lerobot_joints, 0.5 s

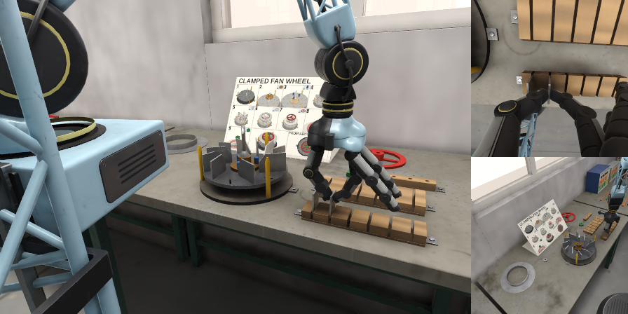R joints 35 37 -14 126 26 19 30, 408 -377 74, 0 0 -100, -20 -98 0, 0, tips 0 -13 175, 30 120 161, 0 9 178, -30 122 160. Torso joints 609. Base. Camera -235 -378 400, 88 31 -35, 31 -95 -6
{"j1.pos": 35.2, "j2.pos": 37.0, "j3.pos": -14.0, "j4.pos": 126.1, "j5.pos": 25.7, "j6.pos": 19.2, "j7.pos": 30.5, "grip.pos": 0, "thumb_x.pos": 0.0, "thumb_y.pos": -13.0, "thumb_z.pos": 175.2, "index_x.pos": 30.3, "index_y.pos": 120.4, "index_z.pos": 160.5, "middle_x.pos": 0.0, "middle_y.pos": 8.6, "middle_z.pos": 177.7, "ring_x.pos": -30.3, "ring_y.pos": 121.7, "ring_z.pos": 159.7, "t1.pos": 609.1, "forward.pos": 0.0, "left.pos": 0.0, "turn_left.pos": 0.0}

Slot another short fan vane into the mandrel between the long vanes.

{"j1.pos": 31.8, "j2.pos": 33.1, "j3.pos": -17.4, "j4.pos": 126.6, "j5.pos": 24.2, "j6.pos": 23.1, "j7.pos": 33.3, "grip.pos": 0, "thumb_x.pos": 0.0, "thumb_y.pos": 5.2, "thumb_z.pos": 165.8, "index_x.pos": 30.3, "index_y.pos": 105.7, "index_z.pos": 170.6, "middle_x.pos": 0.0, "middle_y.pos": -21.0, "middle_z.pos": 160.1, "ring_x.pos": -30.3, "ring_y.pos": 106.8, "ring_z.pos": 170.1, "t1.pos": 609.2, "forward.pos": 0.0, "left.pos": 0.0, "turn_left.pos": 0.0}
